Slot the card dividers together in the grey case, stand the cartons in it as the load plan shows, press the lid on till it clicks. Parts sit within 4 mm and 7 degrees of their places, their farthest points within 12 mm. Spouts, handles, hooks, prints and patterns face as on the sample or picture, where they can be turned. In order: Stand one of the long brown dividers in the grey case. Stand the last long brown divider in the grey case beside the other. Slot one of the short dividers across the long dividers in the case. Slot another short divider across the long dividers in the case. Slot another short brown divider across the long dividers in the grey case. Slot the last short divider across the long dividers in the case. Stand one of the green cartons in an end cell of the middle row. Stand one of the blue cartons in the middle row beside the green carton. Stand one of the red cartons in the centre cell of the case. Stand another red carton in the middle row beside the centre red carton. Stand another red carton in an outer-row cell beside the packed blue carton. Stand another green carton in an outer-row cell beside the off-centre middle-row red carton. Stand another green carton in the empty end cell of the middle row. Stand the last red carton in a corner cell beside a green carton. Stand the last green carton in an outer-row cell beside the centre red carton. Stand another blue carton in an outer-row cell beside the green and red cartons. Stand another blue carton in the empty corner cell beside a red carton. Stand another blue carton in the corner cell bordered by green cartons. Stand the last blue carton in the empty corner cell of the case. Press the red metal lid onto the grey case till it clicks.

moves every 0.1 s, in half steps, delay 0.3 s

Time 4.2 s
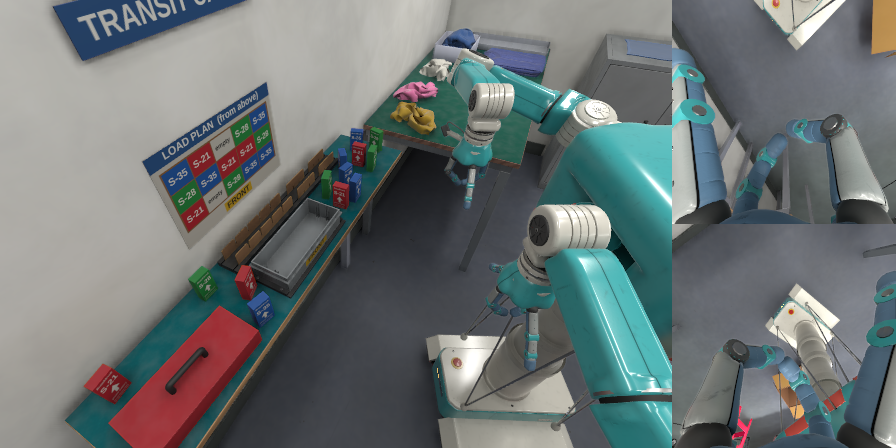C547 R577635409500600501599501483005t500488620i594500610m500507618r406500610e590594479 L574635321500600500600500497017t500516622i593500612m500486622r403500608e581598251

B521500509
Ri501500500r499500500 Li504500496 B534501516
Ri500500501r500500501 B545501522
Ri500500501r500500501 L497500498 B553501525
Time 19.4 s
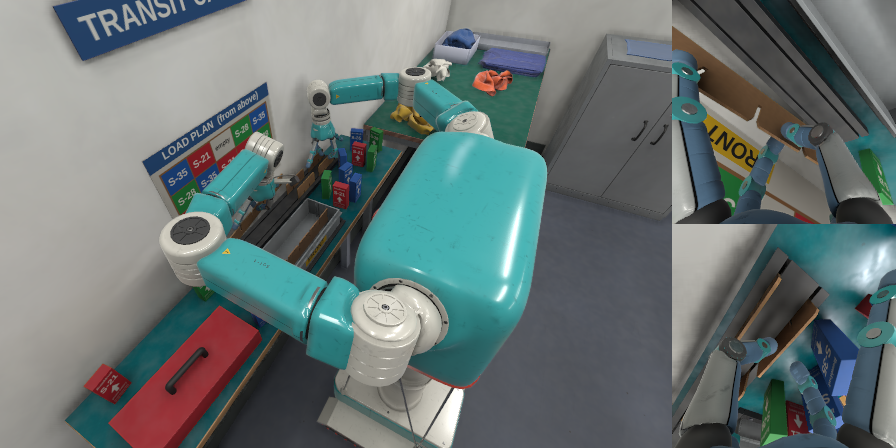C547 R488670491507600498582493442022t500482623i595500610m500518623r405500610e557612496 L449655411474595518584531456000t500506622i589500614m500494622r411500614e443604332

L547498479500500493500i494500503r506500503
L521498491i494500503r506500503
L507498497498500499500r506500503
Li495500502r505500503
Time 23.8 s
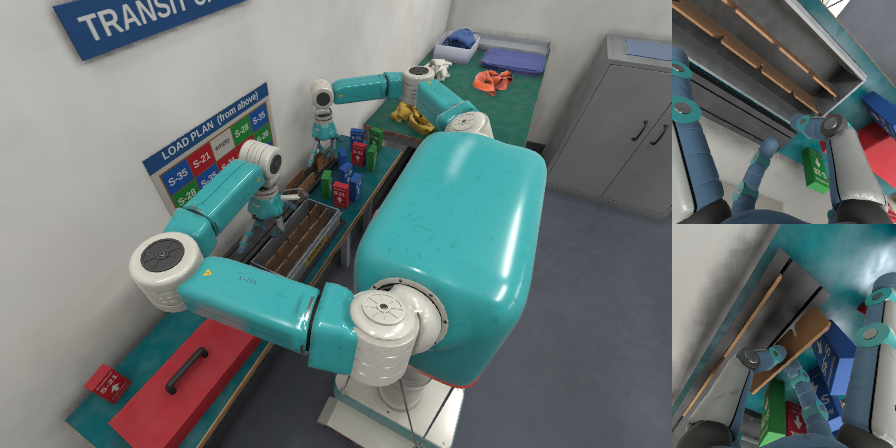C547 R489663490502600499583498444000t500494624i592500612m500507624r408500612e560609497 L451654383491600497582506442021t500517624i595500609m500483623r405500610e437602315

R480460379497448498500 L424498400490502503500r497500497
R476484373495446497500 L425498401490500503500
R472496373495444497500 L427498405489500505500r497500497
R470500376494444498500 L433498411489502505500
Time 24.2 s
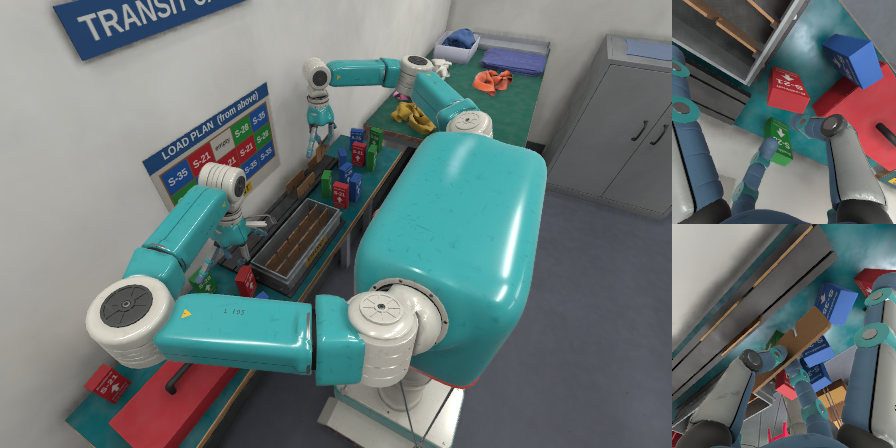C547 R486647471504600498595495469000t500495624i592500613m500507624r408500613e552603494 L434654361488599489580503441021t500517624i596500608m500483623r406500611e435601295

R467500377492444497500 L453498435492502501500r498500498
R466498378492446497500 L475498463494500501500
R463498379493446500500e420484436 L490496486e502502494
R463496379493446500500e423476429
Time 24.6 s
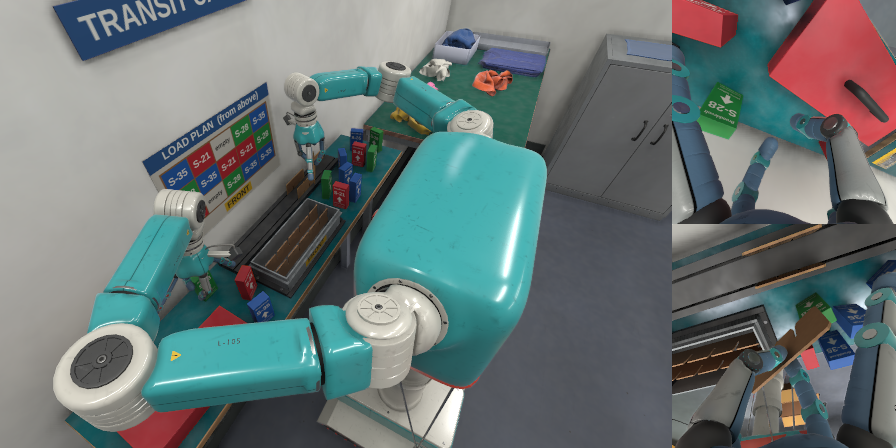C547 R479647443508600496599493512000t500495624i592500613m500507624r408500613e534605485 L420654342486597482580500440021t500517624i596500608m500483623r406500610e437600280

R463496379491446499500e424488420
R463496379490444500500e428500411 Lr498500498
R462498380490444500500
R463500381490448500500
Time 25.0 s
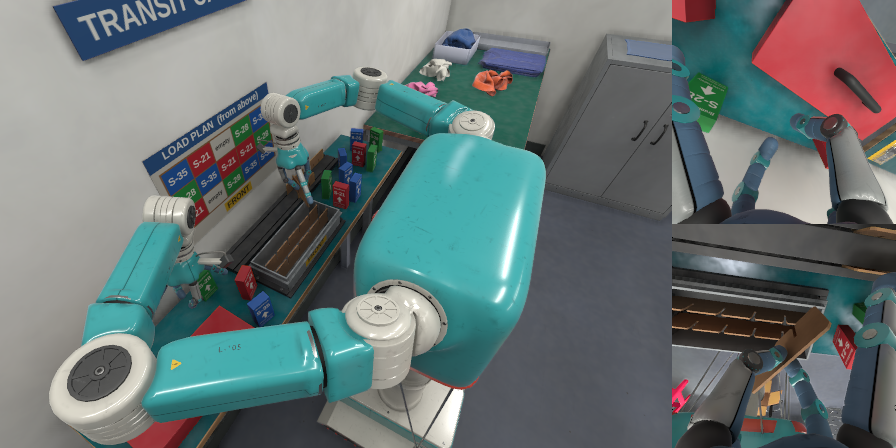C547 R471647416512599494585493552000t500495624i592500613m500507624r408500613e517602469 L419654341486597481580500440021t500517624i596500608m500483623r406500611e437600279

R470520393492452501500 Lr498500498
R476540412493460503500
R486544446494476501500
R495536479497490500500 Lr498500498
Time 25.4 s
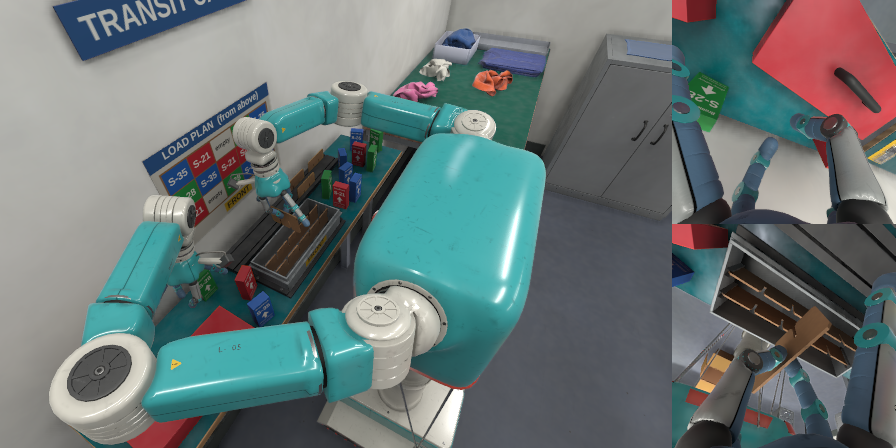C547 R463649391515599493558497581000t500495624i592500613m500507624r408500613e504604448 L419654341486597481580500440021t500517624i596500608m500483623r407500612e437600279

R501518496
R503504500 Lr498500498
L501498498r498500498
hold
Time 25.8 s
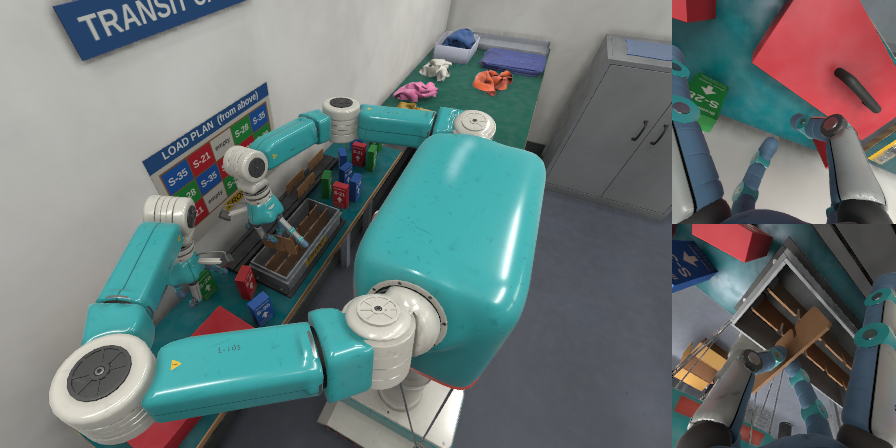C547 R461657384515598492548499588000t500495624i592500613m500507624r408500613e502608441 L419654341486597481580500440021t500517624i596500608m500483623r409500613e437600279

Lr497500497
hold
hold
hold
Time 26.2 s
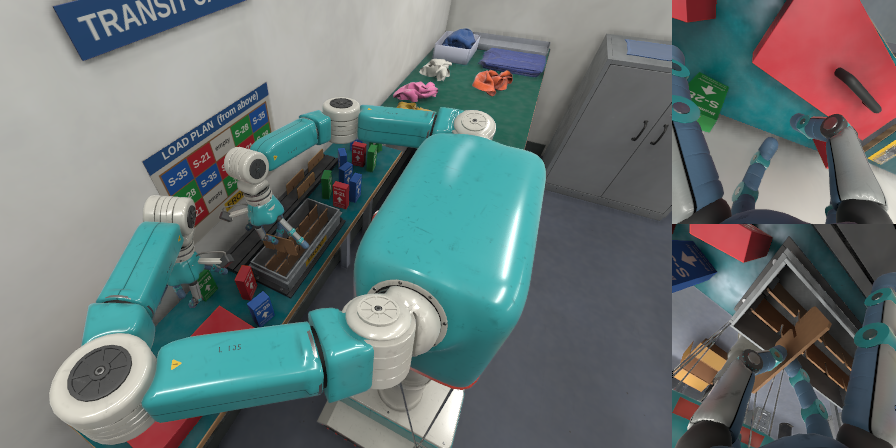C547 R461657384515599492548500588000t500495624i592500613m500507624r408500613e502608441 L419654341486597481580500440021t500517624i596500608m500483623r410500614e437600279

R502498501
hold
R501498498
hold
